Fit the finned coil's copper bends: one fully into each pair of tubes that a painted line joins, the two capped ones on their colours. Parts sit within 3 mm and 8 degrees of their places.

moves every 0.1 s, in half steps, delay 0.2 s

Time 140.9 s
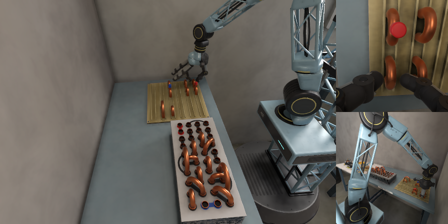C542 R531666503486599499401486493014t500478675i530619662m500516676r470624657e611529443

Rt500498501i500508493
Rt500500501i500506495m500502502
Rt500505500m500496500
Rm500494500
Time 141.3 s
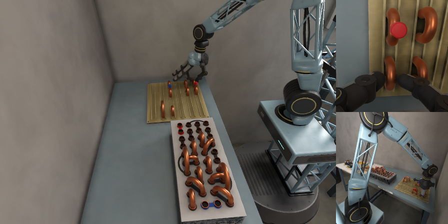C542 R531666503486599499401486493020t500477676i530622659m500520678r470619662e611529443

Rt500505500m500494500
Rt500501500m500499500
Rt500505498i500499501m500492496r500504496
Rt500510496i500495504m500485493r500501500
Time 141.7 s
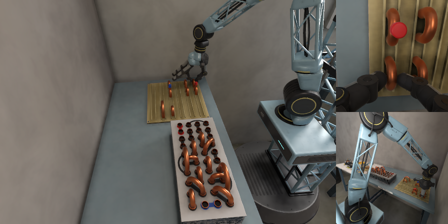C542 R531666503486599499401486493013t500481676i530625657m500517679r470619662e611529443

Rt500513494i500491508m500479490r500496503
Rm500481492r500494505
Rt500513495i500492506m500480492r500492506
Ri500492506r500492506
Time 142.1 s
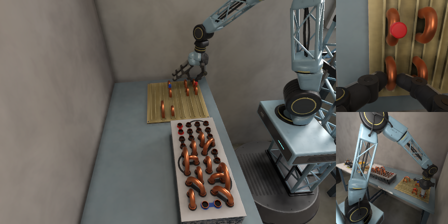C542 R531666503486599499401486493010t500482676i530620661m500515677r470618662e611529443

Ri500492506r500493505
Ri500492505r500495503
R500496500i500495503
R500484500
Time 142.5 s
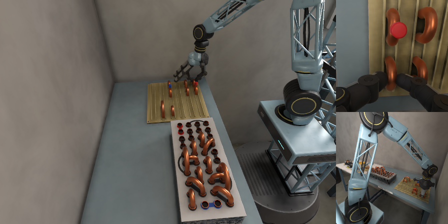C542 R531666503486599499401486493010t500482675i530611668m500515678r470610669e611529443

R500468498i500497502r500496502
R501440490i500496502r500495503
R500418476
R497412450r500496502
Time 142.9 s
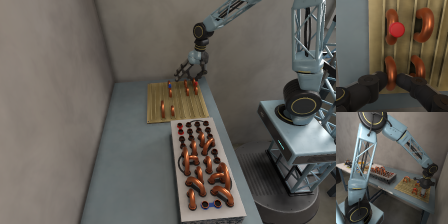C542 R531663503486599499401486493010t500482675i530606671m500515678r470606671e613528442

R495424425i500497501
R492446403
R491464393i500496502r500498501
R491478389498498500500i500496502r500497501
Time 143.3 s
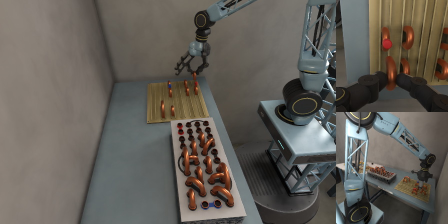C542 R530647494486599499401486493010t500482675i530601674m500515678r470600674e625525436

R493484387
R493486387
R492486385i500498501r500497501
R492486385
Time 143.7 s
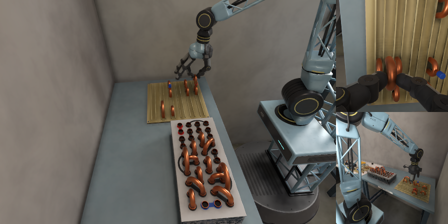C542 R529641472486599499401486493010t500482675i530597676m500515678r470597675e635524431

R491484387
R493484387498500502500
R493486387
R493486387
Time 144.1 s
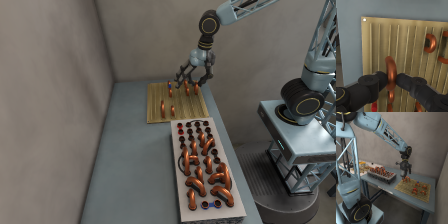C542 R527637446485599499401485493010t500482675i530595676m500515678r470595676e643523428

R491486387
R491486387
R493486387
R491492387
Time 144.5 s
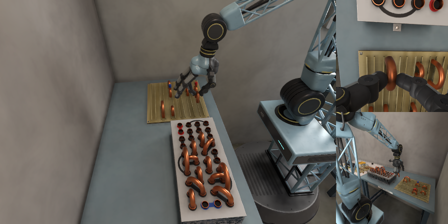C542 R526635425485599499401485493010t500482675i530595677m500515678r470595676e644523427

R493500391
R494520409
R495536431
R496542464
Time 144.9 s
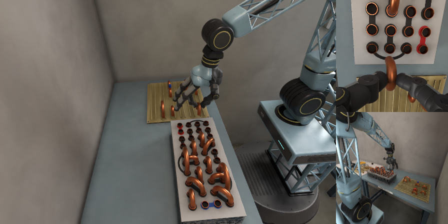C542 R525633402485599499401485493010t500482675i530595677m500515678r470595676e641523426

R499532486
R502516500
R500506502498500502500
R500500502
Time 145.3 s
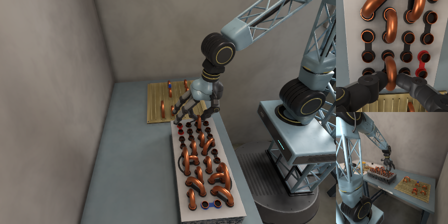C542 R524640393485599498401485493010t500482675i530595677m500515678r470595676e635524424

hold
Rt500516493i500501499m500477489r500501500
R500504502t500524489m500465481r500502499
R502508502t500525488m500463479r500501500
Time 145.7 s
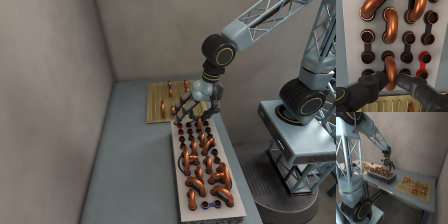C542 R524641393484599498402484493010t500482675i530595677m500515678r470595676e636524424

R502510500
R500510500i500499500r500499500
R498510500
R500510500
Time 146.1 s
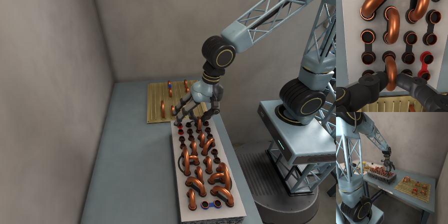C542 R524643393484599498402484493009t500483675i530596676m500515678r470596676e635524424

R500510500
R500514500
R500514502
R502516502
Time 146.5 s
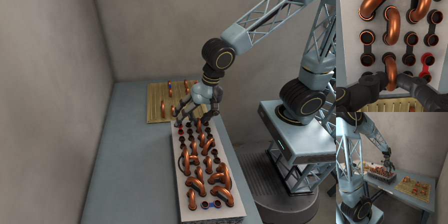C542 R524644393484599498402484493008t500483675i530595676m500515677r470595676e634524424

hold
hold
hold
R500504502t500512495m500480491
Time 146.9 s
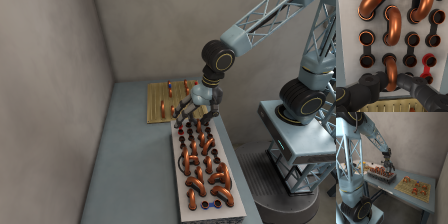C542 R524646393484599497402484493008t500483675i530595676m500515677r470595676e633524424

R500500502t500499500m500499500
R500498502m500501500
R500496502
R500484500t500500499
R500470506t500499500i500502499m500501500r500502499
R500464532t500495500i500504498m500505500r500504498
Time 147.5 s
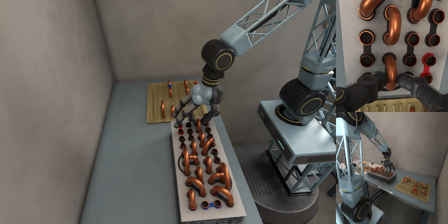C542 R524645393484599498402484493013t500481675i530595676m500517678r470595676e634524424

R498468564t500491500i500516491m500509500r500515492
R496486594500500498500t500491501i500520489m500509500r500517491
R493500608i500517490r500520487
R492512616500500496500t500496500i500512492r500516489
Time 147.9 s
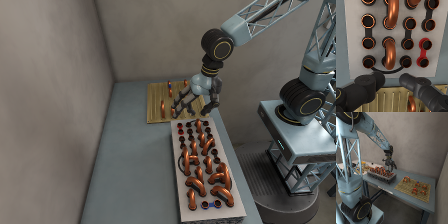C542 R524639402484599497402484493023t500476675i530603672m500522678r470603672e638523425

R494512618i500510492r500512491
R494514618502500496500t500498500i500509493m500501500r500507494
R494514618r500503497
R494514618502500496500
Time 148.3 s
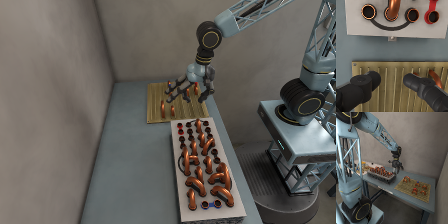C542 R522641425486599497401486493032t500471675i530620661m500527678r470622659e637523427

R494514618
R494512616502500496500
R494514616
R492514618502502496500
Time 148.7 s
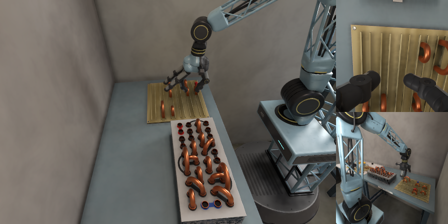C542 R521644452489599498401489492033t500471676i530625657m500527678r470624657e630524430

R494514618
R492512618502500496500
R494514616
R494520616502500498500
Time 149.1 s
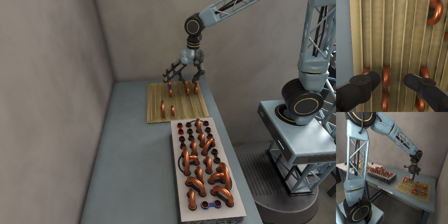C542 R520646473491600498401491493033t500471676i530624657m500527678r470624657e622525433

R495528612502500498500
R496542592
R496554566
R500548534
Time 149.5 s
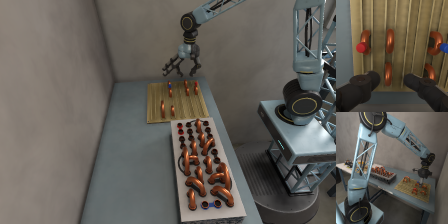C542 R518651496493600498401493492033t500471676i530624657m500527678r470624657e611529440

R499534512
R500516498
R500506498
hold
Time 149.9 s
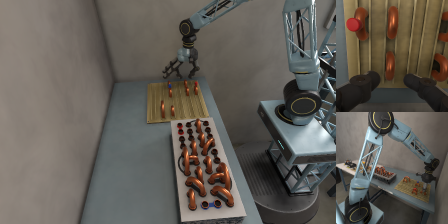C542 R518660503493600499401493492033t500471676i530624657m500527678r470624657e603532445

hold
R500514498t500503500m500497500
R502528498t500504500m500495500
R502532500t500504500
R502522500t500504500m500495500
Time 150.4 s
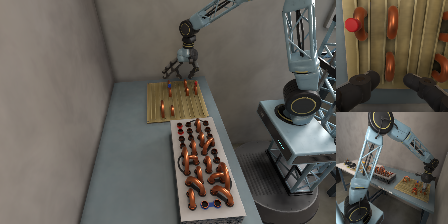C542 R518662503493600499401493492032t500471676i530624657m500526678r470624657e602532445

R500512500t500504500m500495500
Rt500504500m500495500
Rt500504500m500495500
Rt500504500m500495500
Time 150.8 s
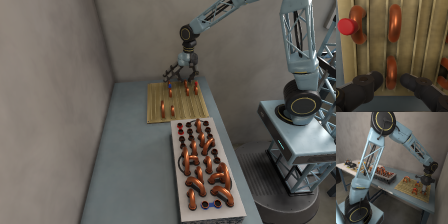C542 R518666503493600499401493492021t500476676i530624657m500520678r470624657e601533446

Rt500504500m500495500
Rt500504500m500495500
Rt500501500m500496499
Rt500506497i500497503m500489495r500496504
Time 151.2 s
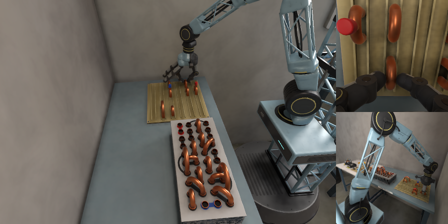C542 R518666503493600499401493492013t500480676i530624657m500516678r470624657e601533446

Rt500511495i500493506m500482491r500493506
Rt500513495i500493506m500481491r500493506
R500498500t500513495i500492506m500481491r500492506
R500484500i500492506m500481492r500492506
